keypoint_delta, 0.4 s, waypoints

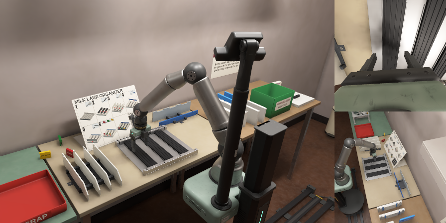R -109 854 1266, -1 100 1, 70 0 71, 80. Base. Camera 917, 2 45 89, 100 -5 0

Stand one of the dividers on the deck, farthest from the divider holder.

R491452491537500476450500526 B500500500
